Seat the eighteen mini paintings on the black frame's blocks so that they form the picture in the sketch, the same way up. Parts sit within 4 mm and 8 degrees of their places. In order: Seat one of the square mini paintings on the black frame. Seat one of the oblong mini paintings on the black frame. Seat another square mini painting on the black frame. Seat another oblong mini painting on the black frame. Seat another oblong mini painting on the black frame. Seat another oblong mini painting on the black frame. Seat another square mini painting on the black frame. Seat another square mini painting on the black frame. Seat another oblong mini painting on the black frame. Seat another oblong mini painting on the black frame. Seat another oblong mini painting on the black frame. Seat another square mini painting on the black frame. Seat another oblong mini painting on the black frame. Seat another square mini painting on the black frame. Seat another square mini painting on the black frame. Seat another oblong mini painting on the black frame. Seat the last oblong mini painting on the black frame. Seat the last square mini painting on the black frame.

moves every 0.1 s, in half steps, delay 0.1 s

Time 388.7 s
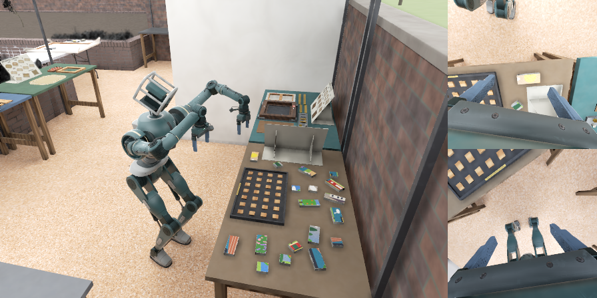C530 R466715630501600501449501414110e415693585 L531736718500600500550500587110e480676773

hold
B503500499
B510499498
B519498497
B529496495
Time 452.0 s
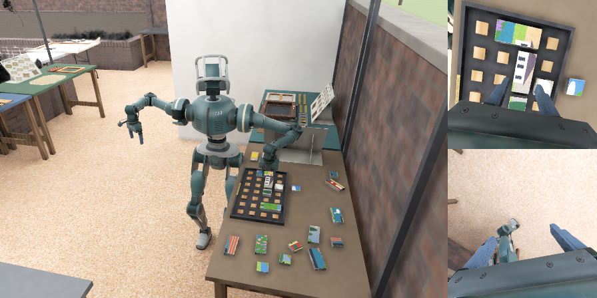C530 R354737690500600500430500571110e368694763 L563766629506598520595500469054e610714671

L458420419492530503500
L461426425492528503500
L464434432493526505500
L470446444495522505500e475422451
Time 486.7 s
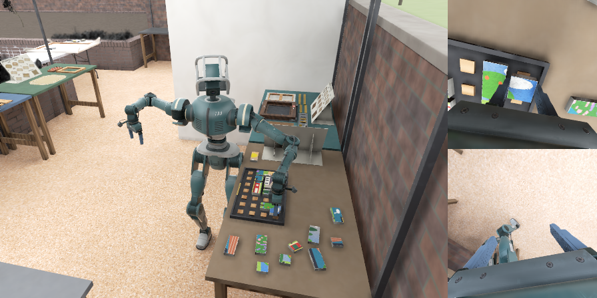C530 R354738690500600500430500571110e368694763 L566780564500600499478499403049e594715633

L511506494
L509514495
L502522498
L500524500
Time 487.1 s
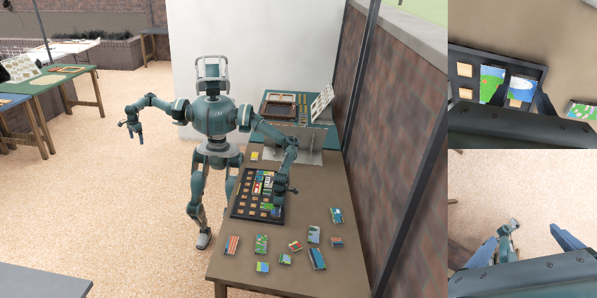C530 R354738690500600500430500571110e368694763 L568783563499600499478499403049e593716633

L500524500
L500520500
L500516500
L500512500
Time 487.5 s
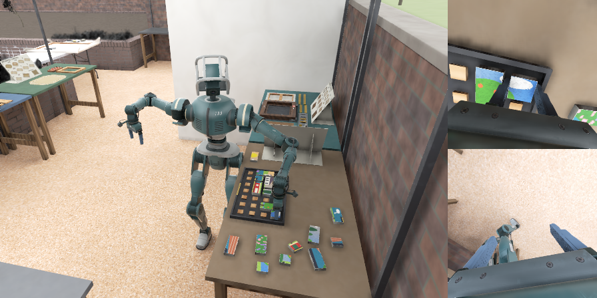C530 R354738690500600500430500571110e368694763 L568787563500600500478500403049e592718633

L500506498
hold
hold
hold
L500500500500500500500
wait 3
L500500500500500500510
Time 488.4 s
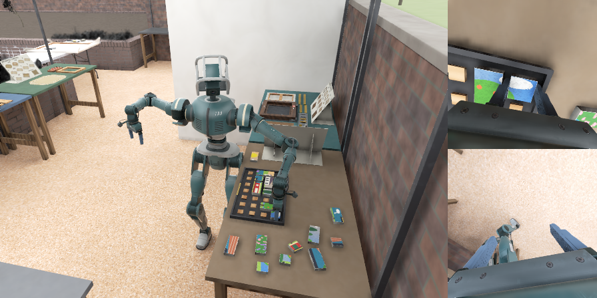C530 R354738690500600500430500571110e368694763 L568788563500600500477500403049e592718633

L500500500500500500505
hold
hold
L500492500
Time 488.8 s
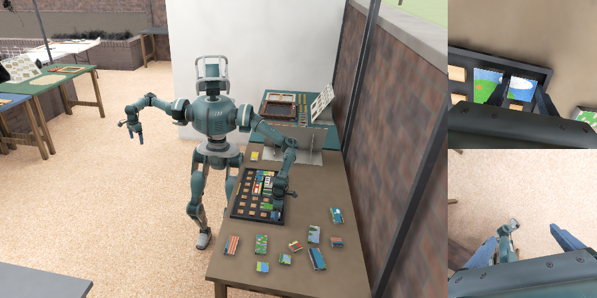C530 R354738690500600500430500571110e368694763 L568788563500600500477500403054e592718633

L500474498
L500454498
L500440500
L502446502
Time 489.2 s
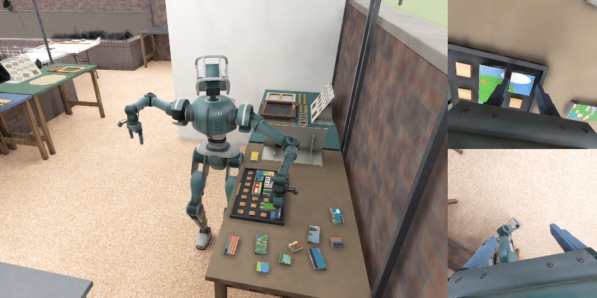C530 R354738690500600500430500571110e368694763 L568779563500600500478500403054e593715633

L500470500
L500492500
hold
hold
B502500500
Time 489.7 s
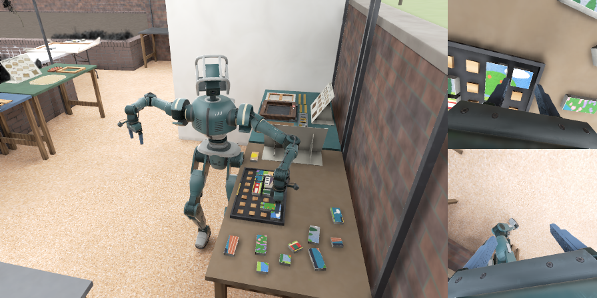C530 R354738690500600500430500571110e368694763 L568775563500600500478500403054e594714633

B512500501
B526500503
B541500505
B551499506
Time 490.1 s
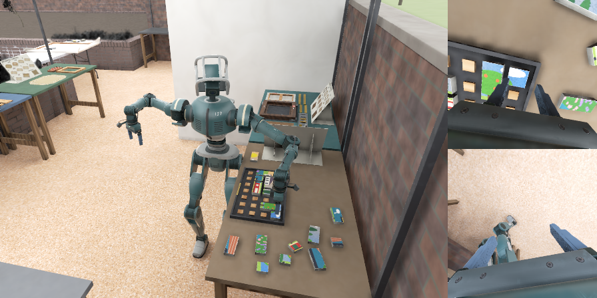C530 R352738683500600500429500571110e365694753 L567775556500600499478499402054e592714624

B557499506
B558500506
B555500506
B546500505
